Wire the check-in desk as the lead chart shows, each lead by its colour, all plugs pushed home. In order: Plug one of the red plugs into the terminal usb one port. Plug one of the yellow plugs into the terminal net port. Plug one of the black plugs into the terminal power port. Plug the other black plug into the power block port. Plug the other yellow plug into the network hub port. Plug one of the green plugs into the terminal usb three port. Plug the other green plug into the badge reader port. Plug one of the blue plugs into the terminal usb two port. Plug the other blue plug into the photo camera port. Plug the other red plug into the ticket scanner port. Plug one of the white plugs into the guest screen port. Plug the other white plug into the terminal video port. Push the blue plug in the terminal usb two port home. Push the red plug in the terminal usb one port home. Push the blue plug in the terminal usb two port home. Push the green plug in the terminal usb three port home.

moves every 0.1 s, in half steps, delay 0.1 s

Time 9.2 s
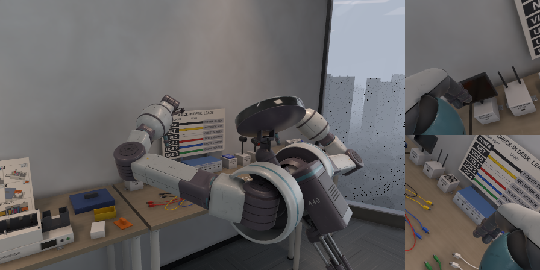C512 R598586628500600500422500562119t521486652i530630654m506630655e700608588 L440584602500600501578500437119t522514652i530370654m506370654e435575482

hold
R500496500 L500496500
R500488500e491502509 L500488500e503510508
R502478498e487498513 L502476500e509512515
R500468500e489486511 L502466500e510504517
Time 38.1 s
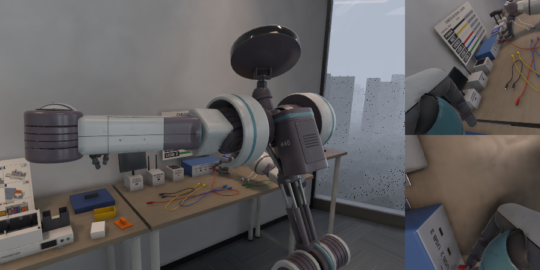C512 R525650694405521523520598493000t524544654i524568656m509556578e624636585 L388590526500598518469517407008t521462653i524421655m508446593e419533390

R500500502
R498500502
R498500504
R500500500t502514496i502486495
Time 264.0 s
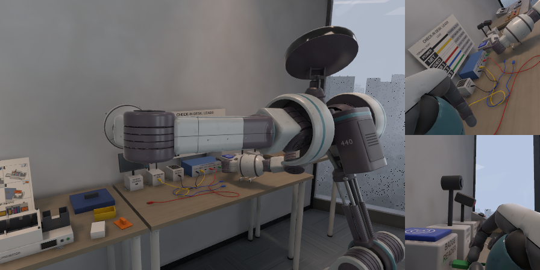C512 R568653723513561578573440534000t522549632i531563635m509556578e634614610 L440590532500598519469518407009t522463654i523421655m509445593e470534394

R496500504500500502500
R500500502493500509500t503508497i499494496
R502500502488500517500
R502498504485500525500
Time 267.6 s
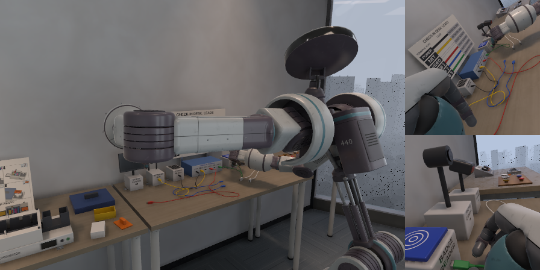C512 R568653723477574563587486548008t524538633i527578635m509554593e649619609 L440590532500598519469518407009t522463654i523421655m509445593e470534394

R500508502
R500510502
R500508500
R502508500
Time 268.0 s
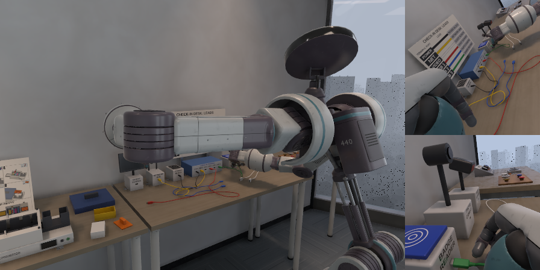C512 R568654723477574563587486548007t524539633i526578635m509554593e648619608 L440590532500598519469518407009t522463654i523421655m509445593e470534394

hold
hold
R500502500
hold
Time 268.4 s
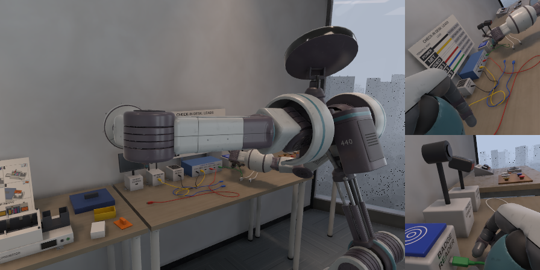C512 R568655723477574563587486548007t524539633i526578635m509554593e648619608 L440590532500598519469518407009t522463654i523421655m509445593e470534394

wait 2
R500498500t500502500i501496500
Rt500504500i501495500
R500498500i501495500
Rt499503500i500495500
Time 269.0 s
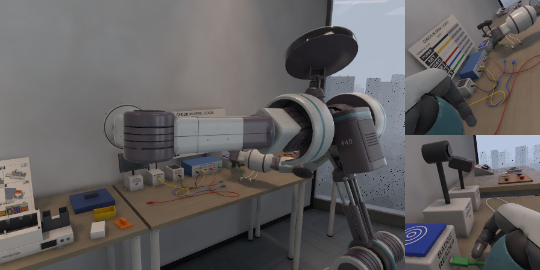C512 R568655723477574563587486548004t524540633i527575636m509554593e648619608 L440590532500598519469518407009t522463654i523421655m509445593e470534394

Rt499503500i500495500
Rt500503500i500495500
Rt501504500i501495500
Rt500504500
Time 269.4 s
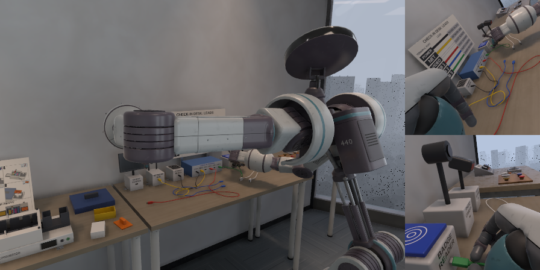C512 R568655723477574563587486548000t524545633i527568636m509554593e649619608 L440590532500598519469518407009t522463654i523421655m509445593e470534394

Rt500504500
Rt500504500
Rt500501499i500497498m500500499
R500498502496498504500t501505497i501493496m500500497
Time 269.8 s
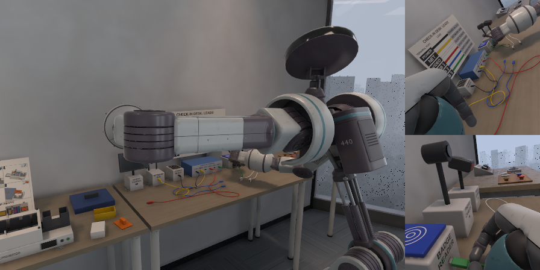C512 R568655723477574563587486548000t524547634i528567637m509554593e649619608 L440590532500598519469518407009t522463654i523421655m509445593e470534394

R500498504489496507500t501509495i502489494m500499496
R500496504487496509500i502489494m500499496
R500496504487496509500t502511494i503488493m500500496
R502496504487496509500m500500496
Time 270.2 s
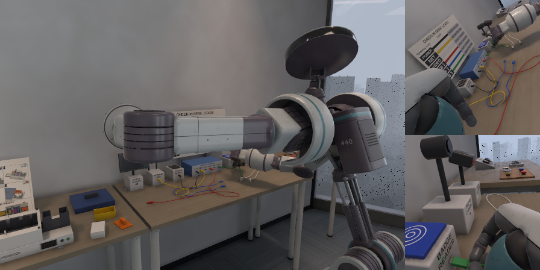C512 R568655723473577558586493550000t524547633i527567636m509554590e650619608 L440590532500598519469518407009t522463654i523421655m509445593e470534394

R500496504487496509500i501488493m500500496
Rm500500496
Rt501507497i497493496m500500496
Rt502508497i502492496m500500496
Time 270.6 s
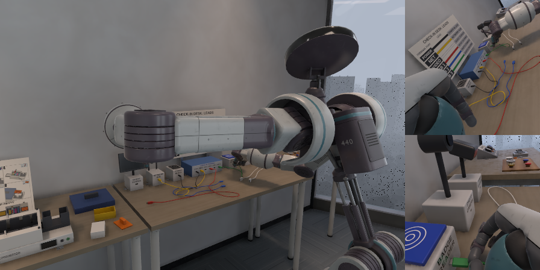C512 R568654723467580551585501552000t523550632i528563634m509554584e651618609 L440590532500598519469518407009t522463654i523421655m509445593e470534394

Ri502491495m500500497
R502500500m500501498
R502500500t502504498i499496497m500500502
R502498498t501496500i498505499m500500508
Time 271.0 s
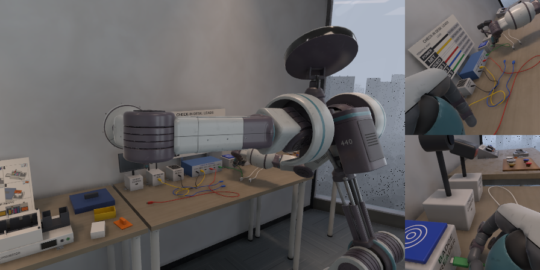C512 R568654723468580551585501552000t523550632i531563635m509554580e651618609 L440590532500598519469518407009t522463654i523421655m509445593e470534394

Rt501490502i498512501m499501510
R502500500t501490502i498513501m499500508
R500504500t500493501m500500506
R500508500i498504500m500500503
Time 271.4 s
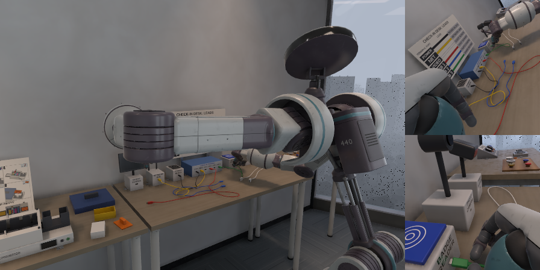C512 R568654723468580551585501552003t524541634i527575636m508554591e651618609 L440590532500598519469518407009t522463654i523421655m509445593e470534394

R500510500
R502510500
hold
R500504500
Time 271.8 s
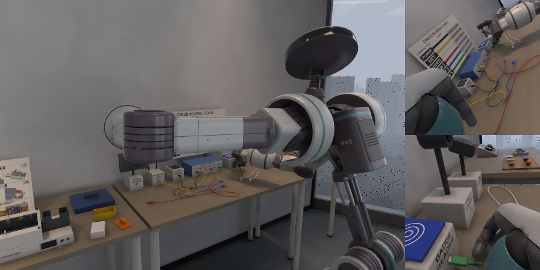C512 R568656723468580551585501552006t524539633i526577635m508554593e651619609 L440590532500598519469518407009t522463654i523421655m509445593e470534394

hold
R500500500
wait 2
R498498500t500505500i500496500
R498496500t501507500i501495500
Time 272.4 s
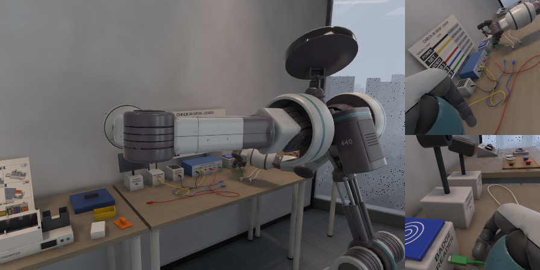C512 R568656723468580551585501552006t524539633i526577635m508554593e651619609 L440590532500598519469518407009t522463654i523421655m509445593e470534394

Ri501495500
Ri500495500
Rt500502500i501495500
Rt500502500i501495500
